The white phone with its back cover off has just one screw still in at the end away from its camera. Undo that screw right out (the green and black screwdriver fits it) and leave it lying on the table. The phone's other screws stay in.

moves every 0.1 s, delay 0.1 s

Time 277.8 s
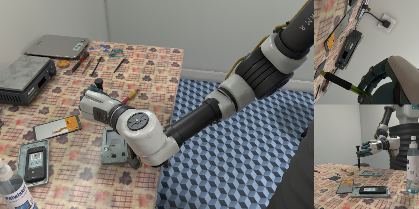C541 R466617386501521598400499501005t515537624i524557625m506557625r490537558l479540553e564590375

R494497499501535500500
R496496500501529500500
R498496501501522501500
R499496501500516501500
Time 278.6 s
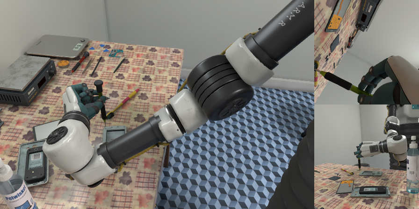C541 R466618386555520581417499556005t515537624i524557625m506557625r490537558l479540553e533580348

R501498500
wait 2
R500499500499500501500
R500501499
R501501499499500500500
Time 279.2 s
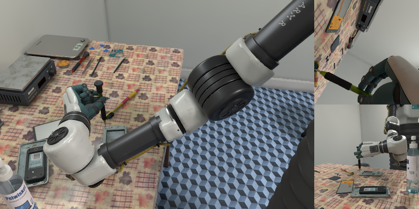C541 R465618386554520581417499556005t515537624i524557625m506557625r490537558l479540553e533580348

R501502499
R501502500
R502503500
R503502499500496500500
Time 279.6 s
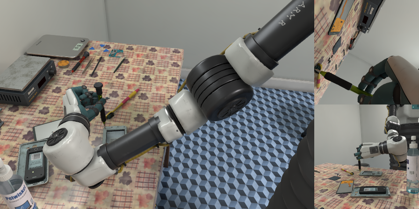C541 R465619386554521581417499556005t515537624i524557625m506557625r490537558l479540553e532580347

R503502499500491500500
R504502499500486500500
R506502499500482500500
R507502499500475499500
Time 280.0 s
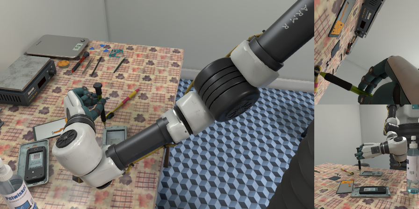C541 R465620386545521587412499547005t514537624i524556625m506557625r490537558l479540553e538584350

R508501499500469499500
R510501500500462500500
R511501501500455500500
R511501502500452500500
